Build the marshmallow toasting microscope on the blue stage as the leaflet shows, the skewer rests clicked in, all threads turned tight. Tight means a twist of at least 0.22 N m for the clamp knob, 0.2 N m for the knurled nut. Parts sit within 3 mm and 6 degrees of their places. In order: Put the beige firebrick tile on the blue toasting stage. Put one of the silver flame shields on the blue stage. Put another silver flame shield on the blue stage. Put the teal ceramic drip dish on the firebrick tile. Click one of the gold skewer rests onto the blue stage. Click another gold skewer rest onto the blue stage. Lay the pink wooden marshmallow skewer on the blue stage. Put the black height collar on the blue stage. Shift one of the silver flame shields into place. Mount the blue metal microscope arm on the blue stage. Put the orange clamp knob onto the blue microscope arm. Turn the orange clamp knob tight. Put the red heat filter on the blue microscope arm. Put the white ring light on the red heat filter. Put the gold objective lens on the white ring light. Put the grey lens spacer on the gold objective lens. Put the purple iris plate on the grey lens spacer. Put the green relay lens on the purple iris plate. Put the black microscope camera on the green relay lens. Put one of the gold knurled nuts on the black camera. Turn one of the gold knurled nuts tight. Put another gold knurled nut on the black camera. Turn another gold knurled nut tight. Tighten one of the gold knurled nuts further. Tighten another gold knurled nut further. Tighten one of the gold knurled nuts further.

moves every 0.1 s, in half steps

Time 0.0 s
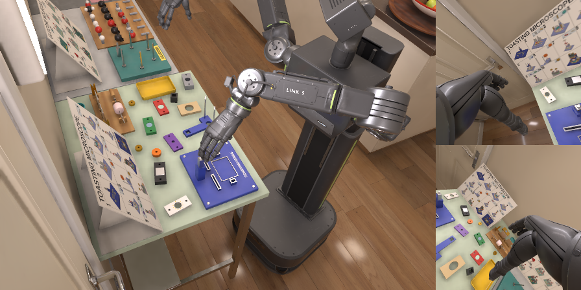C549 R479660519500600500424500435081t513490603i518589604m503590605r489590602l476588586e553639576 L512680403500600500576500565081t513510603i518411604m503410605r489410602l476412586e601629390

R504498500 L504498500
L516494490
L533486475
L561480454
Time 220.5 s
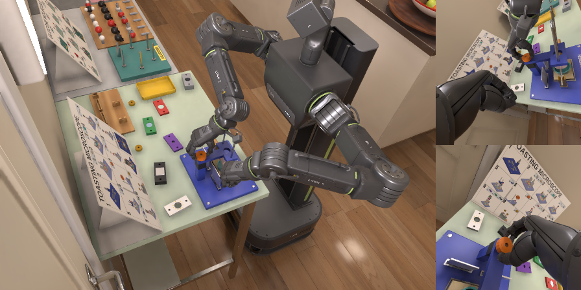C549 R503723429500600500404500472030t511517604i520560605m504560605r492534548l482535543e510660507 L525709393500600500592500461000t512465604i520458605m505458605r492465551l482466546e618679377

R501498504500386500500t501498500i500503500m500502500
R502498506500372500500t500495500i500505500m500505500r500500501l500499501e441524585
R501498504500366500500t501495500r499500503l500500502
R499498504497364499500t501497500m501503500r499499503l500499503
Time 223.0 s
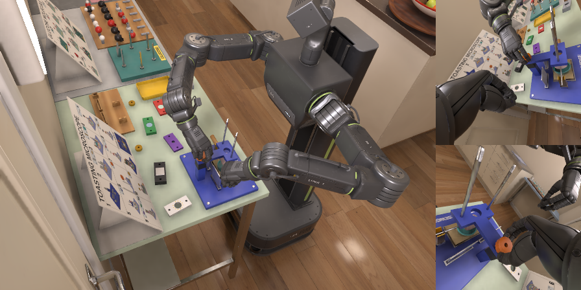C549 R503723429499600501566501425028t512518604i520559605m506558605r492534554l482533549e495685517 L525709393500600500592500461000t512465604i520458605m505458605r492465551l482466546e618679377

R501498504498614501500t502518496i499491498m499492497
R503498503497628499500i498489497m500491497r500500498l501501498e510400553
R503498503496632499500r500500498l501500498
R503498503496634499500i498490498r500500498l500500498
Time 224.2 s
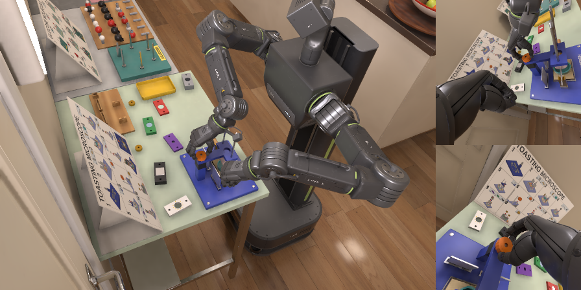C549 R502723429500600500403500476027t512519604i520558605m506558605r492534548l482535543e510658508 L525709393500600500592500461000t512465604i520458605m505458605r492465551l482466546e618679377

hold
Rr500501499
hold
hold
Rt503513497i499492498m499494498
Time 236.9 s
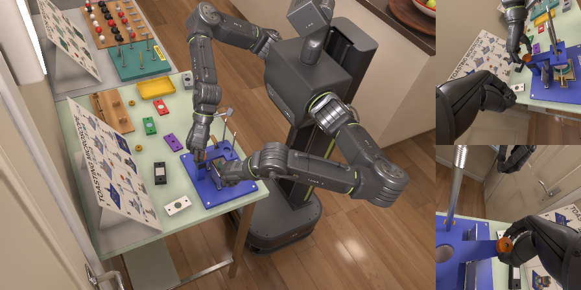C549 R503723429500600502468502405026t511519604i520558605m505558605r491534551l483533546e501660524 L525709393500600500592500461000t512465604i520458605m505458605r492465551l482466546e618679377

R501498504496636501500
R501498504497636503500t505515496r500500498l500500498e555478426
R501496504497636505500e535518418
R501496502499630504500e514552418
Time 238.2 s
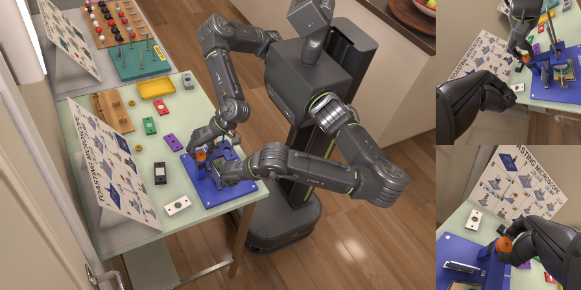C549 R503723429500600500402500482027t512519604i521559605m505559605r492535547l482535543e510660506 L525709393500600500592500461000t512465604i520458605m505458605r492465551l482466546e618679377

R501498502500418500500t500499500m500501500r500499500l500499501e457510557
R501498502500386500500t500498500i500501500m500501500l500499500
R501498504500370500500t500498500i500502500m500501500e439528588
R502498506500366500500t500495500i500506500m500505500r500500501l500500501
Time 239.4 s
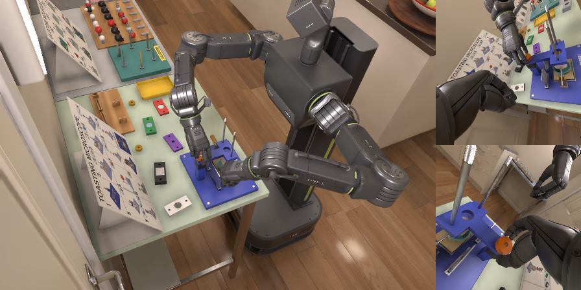C549 R502723429498600502556502417040t512513604i520566605m505565605r492533554l482533549e493687520 L525709393500600500592500461000t512465604i520458605m505458605r492465551l482466546e618679377

R505498503497444497500l500500501
hold
hold
hold
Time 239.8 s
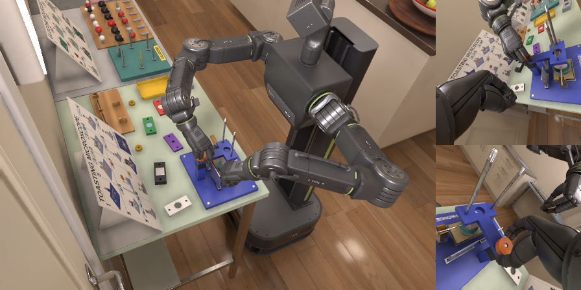C549 R503723429500600500575500434040t512513604i520566605m505565605r492533555l482533550e495688515 L525709393500600500592500461000t512465604i520458605m505458605r492465551l482466546e618679377

hold
Rt500503500i500497500m500497500e503488495
Rt500505500i500495500m500495500
Ri500495500m500495500e503482497
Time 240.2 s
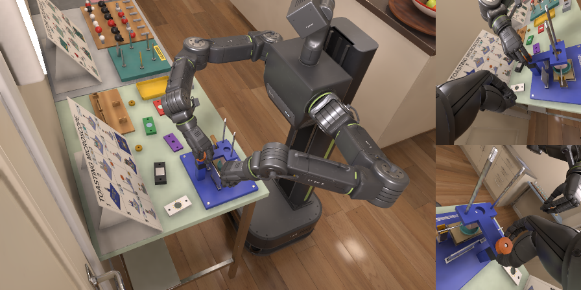C549 R503723429500600500575500434035t512515604i520563605m505563605r492533555l482533550e495687515 L525709393500600500592500461000t512465604i520458605m505458605r492465551l482466546e618679377

R501498504500502500500t500504500i500495500m500495500
Rt500499500i500495500m500495500
R501498502500510500500i500495500m500499500
R499500503500544500500t501504500i500498500m500498499
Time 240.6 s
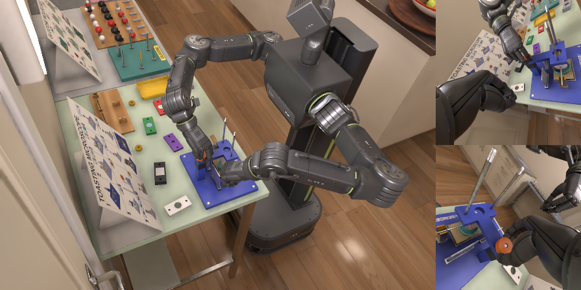C549 R503723429500600500574500433030t512516604i520558606m505559606r492533555l482533550e495685516 L525709393500600500592500461000t512465604i520458605m505458605r492465551l482466546e618679377

R499500503501582502500t501515497i499494498m500493497r500501499l500500499
R499500504498614501500t502523494i498490497m500489496r500500497l501500498
R501498504496628501500t503526492i498486495m500487495e508402554
R503498503496632499500t503524492r500500498l501500498
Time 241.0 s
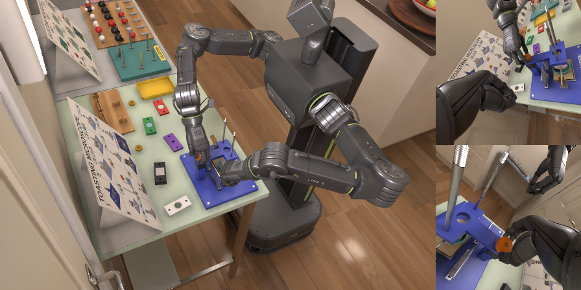C549 R502724429499600502531502405026t512519604i520558605m505558605r492533553l483533548e494677524 L525709393500600500592500461000t512465604i520458605m505458605r492465551l482466546e618679377

R503498503496634499500r500500498l500500498e562358497
R501498504496634499500r500500498l500500498
R501498504496636501500t506525492r500500498l500500498e571408453
R499498504496636501500
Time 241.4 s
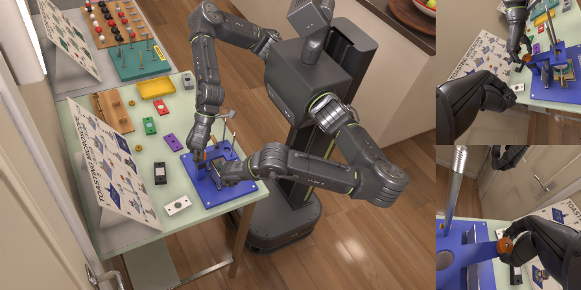C549 R503724429500600501460501409025t507520604i521557605m506559605r492533550l482533546e504657522 L525709393500600500592500461000t512465604i520458605m505458605r492465551l482466546e618679377

R499496504497638503500t510524493r500500498l500501498e554476425
R499496504497638503500e535516418
R501496504499630504500t513524493r499501498e518548417
R503496503499596503500
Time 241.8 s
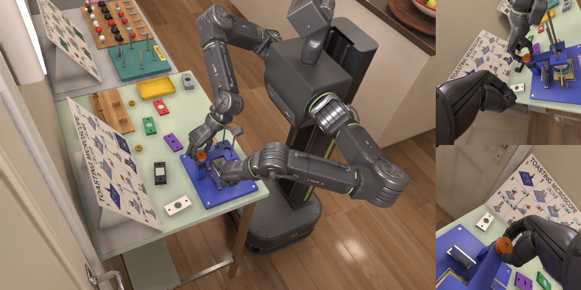C549 R502724429500600500409500459024t504521603i521557605m506557605r492534548l482534544e510656511 L525709393500600500592500461000t512465604i520458605m505458605r492465551l482466546e618679377

R505498503501556502500t517524492i497487496l500501499
hold
Rt519523492m499491497r500501499
hold
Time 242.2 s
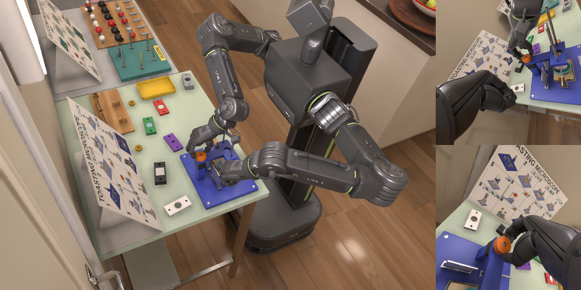C549 R502724430499600500402499482021t504522603i521557605m505555604r491534547l482535543e510660507 L525709394500600500592500461000t512465604i520458605m505458605r492465551l482466546e618679377

Rt521523492i496485496r500501500
Rt514518495i497489497m500494497r500501500
R506498494t506506499i499496499m500498499r500501500
R506498494502494499500t500499500i501500500m500501500r500499500e493514498
R506500494502458499500t501498500i501501500m500501500r500499500e468522527
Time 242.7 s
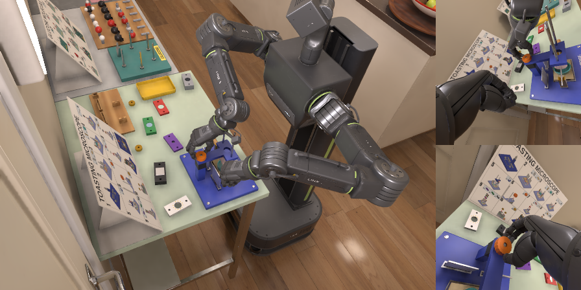C549 R502723430499600500402499480024t502521603i521558605m504557604r492535547l482535543e510660506 L525709393500600500592500461000t512465604i520458605m505458605r492465551l482466546e618679377

R507500496502416499500t502498500i500502500m500502500e444532557
R504500499499384498500t502498500i500502499e433536582
R503498503499376498500t503495501i500505500m501503500r500500501l500500501
R502496506498406501500t507493501i500506500m501506500r500498502l500499501
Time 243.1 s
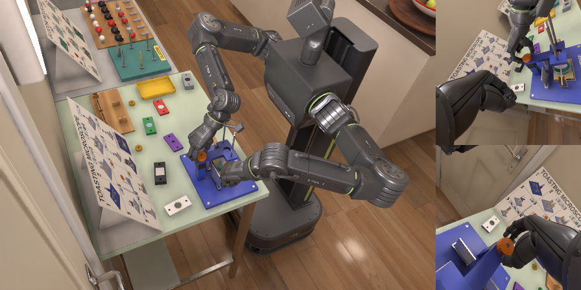C549 R503724429500600501429501430033t505516603i521563605m505561605r492534548l482535543e502665516 L525709393500600500592500461000t512465604i520458605m505458605r492465551l482466546e618679377

R501496504498444501500t508495501i499504500m501507500r500499505l500498504
Rt506498501i499502500m500504500r500500504l500499503
Rm500501500r500500503l501498503
Rr500501503l501499502
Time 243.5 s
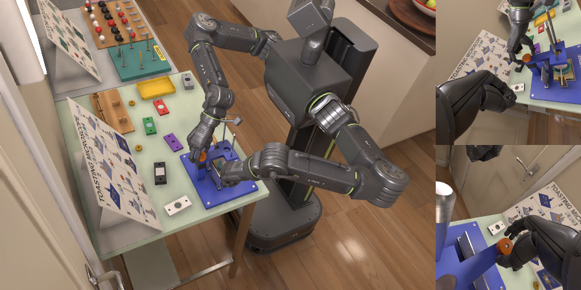C549 R503723429499600500441500419041t512512604i520566605m505566605r492533552l482533547e498667521 L525709393500600500592500461000t512465604i520458605m505458605r492465551l482466546e618679377

Rt501501500l501499502
Rt501503500i500497500m500498500r500500503l500501502
R499500504t501505500i500495500m500495500
R499502504499502498500
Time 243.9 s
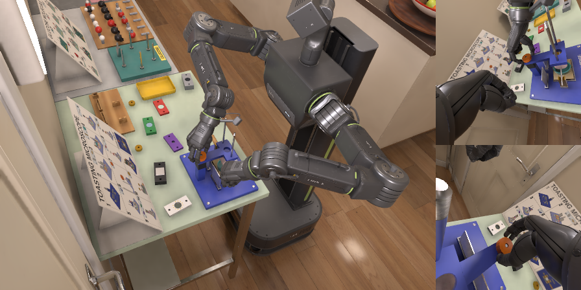C549 R503724429500600500441500419034t512516604i520562605m505563605r492534556l482533549e498667521 L525709393500600500592500461000t512465604i520458605m505458605r492465551l482466546e618679377

R499502504499514498500t500504500i500496500m500496500l500500501
R501500504499528498500t500504500i500496500m500496500
R501498504500538500500t500499500i500496500m500496500
R501498504500544500500i499501500m500495500
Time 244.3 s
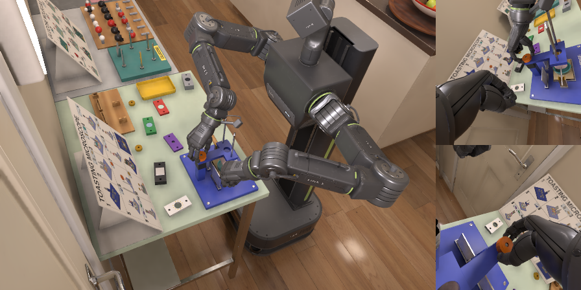C549 R503724429501600500430501428030t512516605i521559605m505559605r492533556l482533550e499667520 L525709393500600500592500461000t512465604i520458605m505458605r492465551l482466546e618679377

R501498504501546502500t502511498i499496499m500496499r500500499l500500499e523482468
R503498503501546502500t502524493i498490497m500491496r500500497l500500498e531472465
R503498503501546502500t503531489i498485496m499486494l501500498e539464463
R501498504498546501500t503526491i498487496r500500497l501500498e543462462
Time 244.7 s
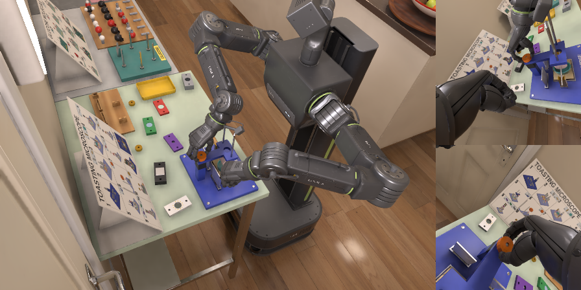C549 R503724429500600500415500448026t510520604i520558605m505560605r492533553l482533548e503663515 L525709393500600500592500461000t512465604i520458605m505458605r492465551l482466546e618679377

R499498504498546501500t505528490i498486496m499484494l501500498e532480463
R499498504500548500500t507528490r500500498e518504465
R499498504500548500500r500500498l500500498
R499498504500546500500t510528490r500500498
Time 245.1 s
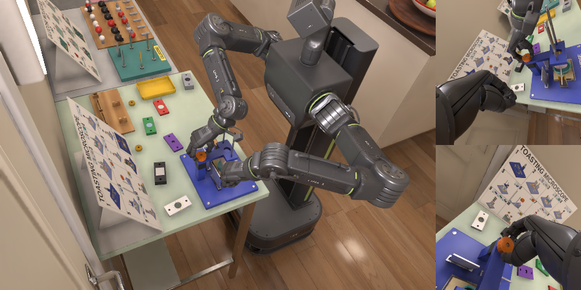C549 R503724429501600499404500471025t506521603i521557605m505559605r492533551l482533546e507661509 L525709393500600500592500461000t512465604i520458605m505458605r492465551l482466546e618679377

R500496506501534502500
Rt514528490r500500498l500501498
hold
Rt515528489r500501498
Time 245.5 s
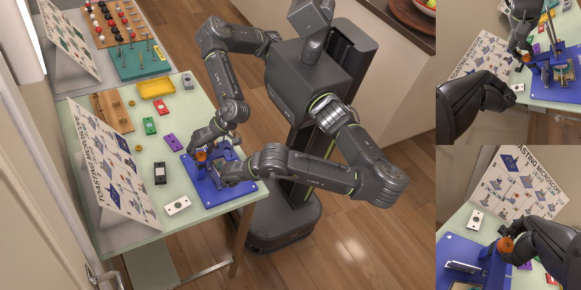C549 R503724429500600500402500482024t506521603i521557605m505559605r492533549l482534544e509662506 L525709393500600500592500461000t512465604i520458605m505458605r492465551l482466546e618679377

hold
Rt515528489i496486496l500501499
R499498504t512522493i497489497m500488496
Rt503508499i499496499m500496499l500499500
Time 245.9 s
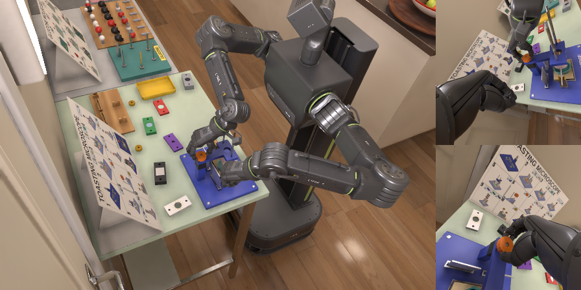C549 R503724429500600500402500482025t509521604i521558605m505559605r492534548l482535543e509662506 L525709393500600500592500461000t512465604i520458605m505458605r492465551l482466546e618679377

Rt498500500i500500499m500501500l500499501
Rt499499500i500501500m500501500
Rt500499500i500502500m500502500
Rt500499499i500502500m500503500
Rt501494499i500505500m500506500r500500502l500500501
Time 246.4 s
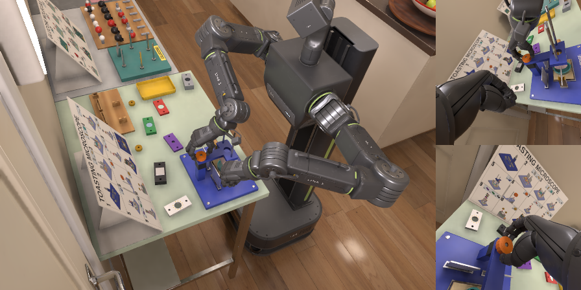C549 R502724429500600500402500483031t507518604i522560605m505562605r492534548l482534544e509662506 L525709393500600500592500461000t512465604i520458605m505458605r492465551l482466546e618679377

Rt503493500i499506500r500499503
Rt504496501i498504500m500502500l501499504
Rt504499501r500500505
R501494504r499501503l500500503e506494498
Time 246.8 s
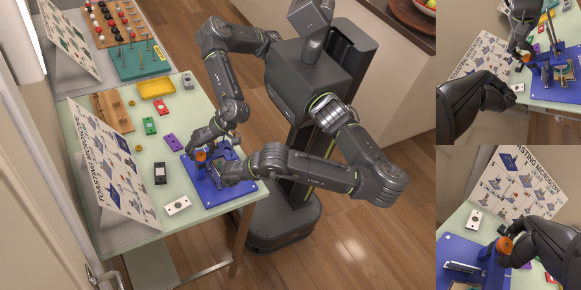C549 R502724429500600500402500483041t511512604i520565605m505566605r492533552l482533547e509662506 L525709393500600500592500461000t512465604i520458605m505458605r492465551l482466546e618679377

R501470504r499500503l500500502e511480503
R499446509e517462514
R487438540500496500500r500500502l500500501e510444545
R471446576500492500500l500500501e505428578
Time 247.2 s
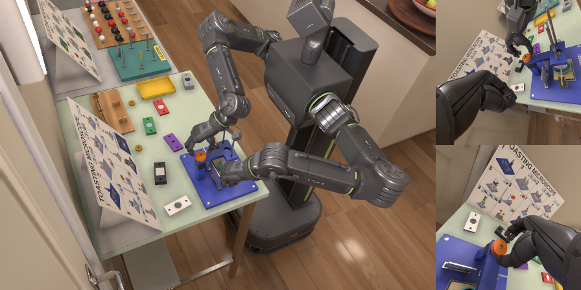C549 R502718430500600500402500482040t512512604i520566605m505566605r491533555l482533549e511657508 L525709393500600500592500461000t512465604i520458605m505458605r492465551l482466546e618679377

R457464610500490500500e496428608
R449476627499488498500e485444626
R448484636499488498500e483460633
R448488636502488499500e481476640
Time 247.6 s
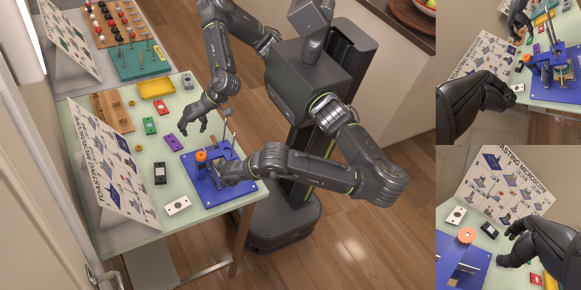C549 R495713448500600499403500476040t512512604i520566605m505566605r492534555l482533550e509647527 L525709393500600500592500461000t512465604i520458605m505458605r492465551l482466546e618679377

R449488638502488499500e484490643
R449490638502488499500e485504647
R447490638502486499500e488516650
R445490639502486499500e495528650
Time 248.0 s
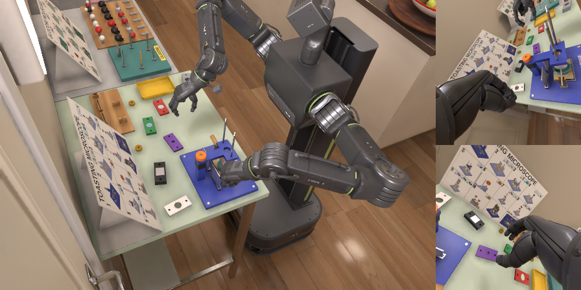C549 R486711469500600499405500469040t512512604i520566605m505566605r492534555l482533550e507646551 L525709393500600500592500461000t512465604i520458605m505458605r492465551l482466546e618679377

R444490637502488499500e501540651
R446490636502488499500e510550648
R446492636500488500500
R446492636500488500500e517584641
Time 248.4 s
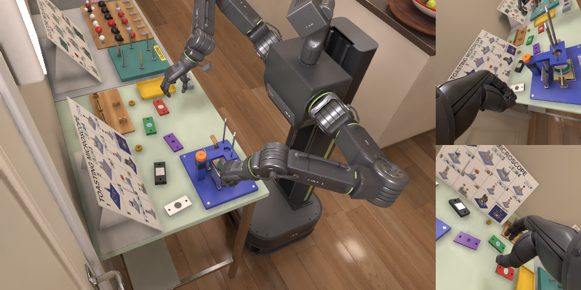C549 R477710491500600499407500463040t512512604i520566605m505566605r492534555l482533550e508653575 L525709393500600500592500461000t512465604i520458605m505458605r492465551l482466546e618679377

R446492636502488499500e523592633
R447492634502488499500
R453496619503490501500
R463500597503490501500
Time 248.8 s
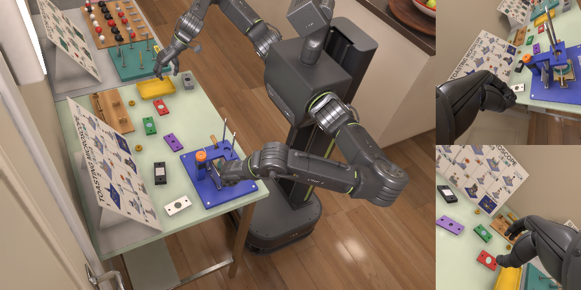C549 R469709511500600499410500456040t512512604i520566605m505566605r492534555l482533550e513668595 L525709393500600500592500461000t512465604i520458605m505458605r492465551l482466546e618679377

R476502564
hold
hold
hold
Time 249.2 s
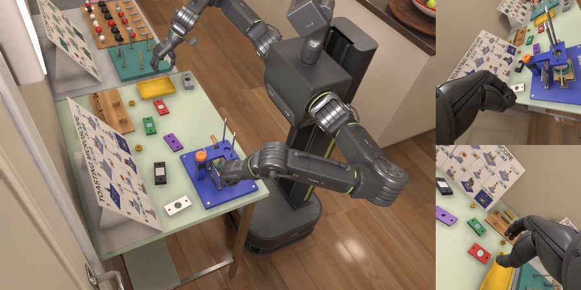C549 R466709519500600500411500454040t512512604i520566605m505566605r492534555l482533550e515673601 L525709393500600500592500461000t512465604i520458605m505458605r492465551l482466546e618679377

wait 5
R502498499
hold
hold
hold
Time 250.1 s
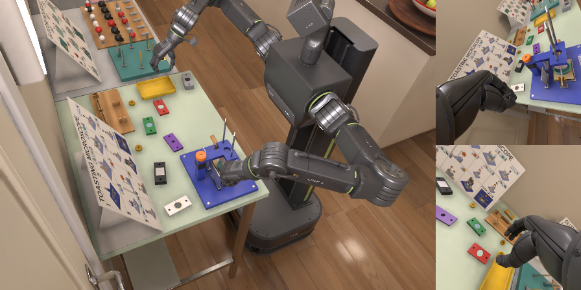C549 R466709519500600500411500454040t512512604i520566605m505566605r492534555l482533550e515673600 L525709393500600500592500461000t512465604i520458605m505458605r492465551l482466546e618679377

R503500501 B496498500
B485494500
B471489500
B459484500
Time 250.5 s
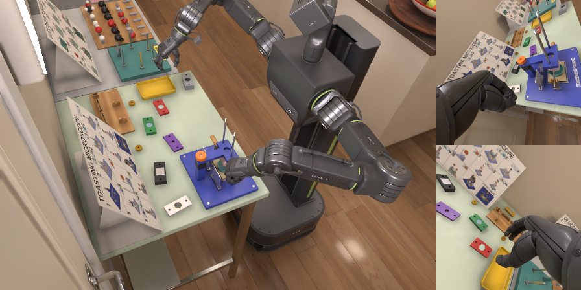C549 R471709525500600500411501454040t512512604i520566605m505566605r492534555l482533550e520673605 L530709399500600500592500461000t512465604i520458605m505458605r492465551l482466546e623679382

B451480500
B450479500
B456482501
B468487501
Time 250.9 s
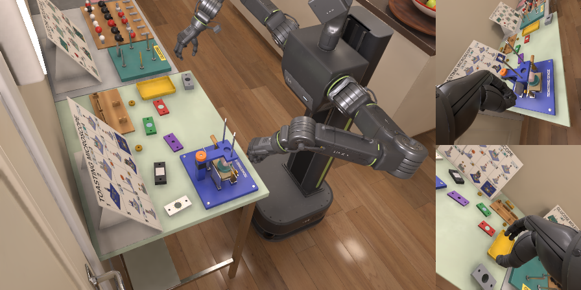C549 R487709542500600500411500454040t512512604i520566605m505566605r492534555l482533550e534673621 L546708416499600500592500461000t512465604i520458605m505458605r492465551l482466546e637679397

B482493500
hold
hold
R499500496
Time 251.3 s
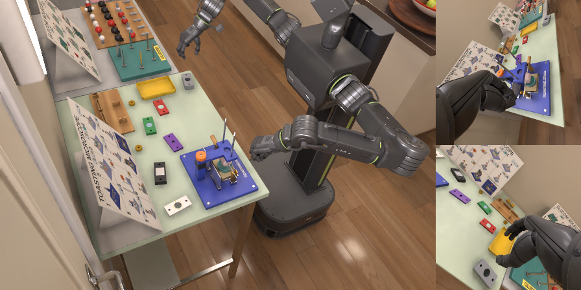C549 R488709543500600500411500454040t512512604i520566605m505566605r492534555l482533550e537673624 L547709417500600500592500461000t512465604i520458605m505458605r492465551l482466546e641679401

hold
hold
hold
Lt500502501i501494502m500503498
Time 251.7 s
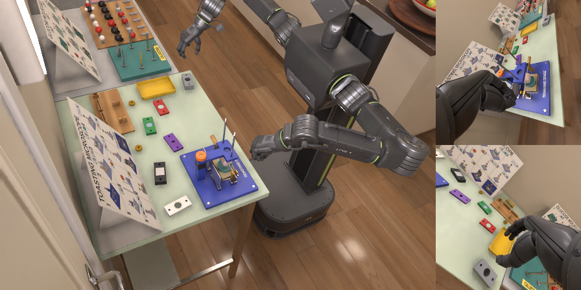C549 R488709543500600500411500454040t512512604i520566605m505566605r492534555l482533550e537673624 L548709417500600500592500461000t512465604i520458605m505458605r492465551l482466546e641679401

Lt500517503i501478504m499510485r500500501
Lt500529503i497463501m499510470r500500502l500500501
Lt498539498i493463497m500503464r500501503l500501502
Lt500530496i495477496m501496475r500501503l500501503
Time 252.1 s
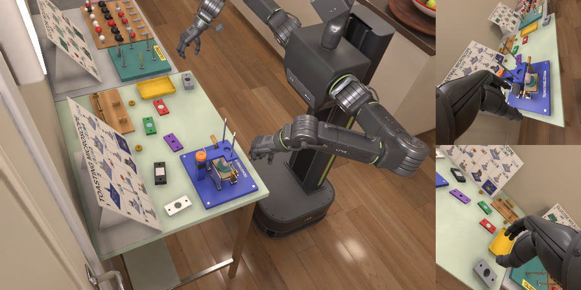C549 R488709543500600500411500454040t512512604i520566605m505566605r492534555l482533550e537673624 L547709417500600500592500461042t512499606i516421607m504467569r492466553l482467548e641679401

Lt500518496i495486496
Lt501508498m501497496r500500502
Li498494498l500500501
hold
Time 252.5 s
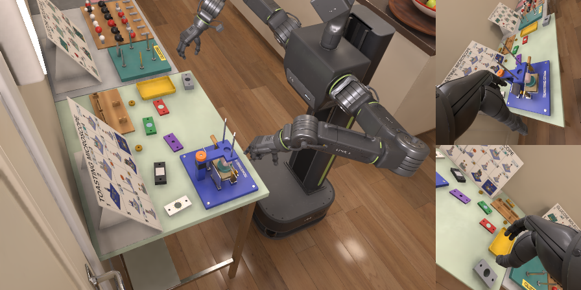C549 R488709543500600500411500454040t512512604i520566605m505566605r492534555l482533550e537673624 L547709417500600500592500461060t513511603i513412604m505463562r492466556l482467550e641679401

L503494501t500496501i500504501
L503470501t500490501i500511501
L501440502t500488501i500511501
L494410508500498500500t500487500i500511500
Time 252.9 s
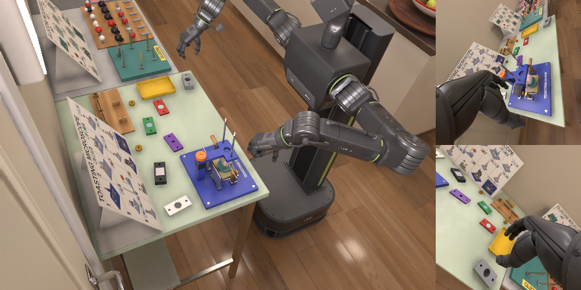C549 R488709543500600500411500454040t512512604i520566605m505566605r492534555l482533550e537673624 L547704417500600500592500461044t513500605i513423605m505463562r492466556l482467550e640678401

L485398519502496499500t500493501i500506501r500500499
R501500502 L465406542506490498500t501477498i502523498m500500498r500500498l501500498e453438517
L445428565510484497500t500497500i500502500m500501500r499500500l501500500e440432523
L426460584513478496500t501481497i501517497m500500499r500500499l500500499e429434526
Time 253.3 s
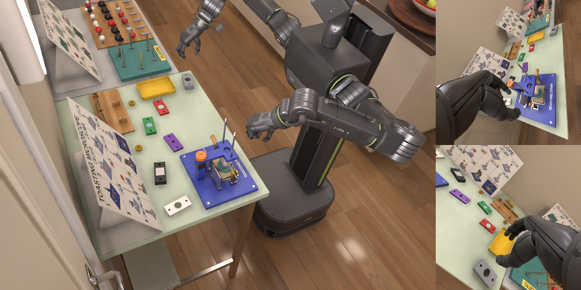C549 R488709543500600500411500454040t512512604i520566605m505566605r492534555l482533550e537673624 L541690424501600503594500466023t513486605i514436606m505464562r491466555l482467549e634669403

L416490595515474495500t500509500i499490500m500500501r500500501l500500501e423444528
L412514601516472497500t499509500e419454529
L411530603518472497500e415460531
L411540603516472499500e413464536
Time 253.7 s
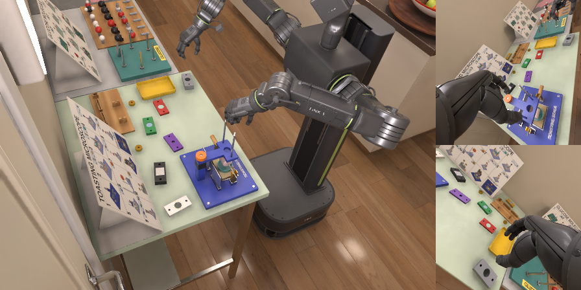C549 R488709543500600500411500454040t512512604i520566605m505566605r492534555l482533550e537673624 L527691440503599512598499480033t512492604i513429605m505463562r492466555l482467550e621661408

L411544603518472498500e409470539
L412550601517474501500e409474545
L414552600517474501500e407478550
L413558598517474501500e406482556
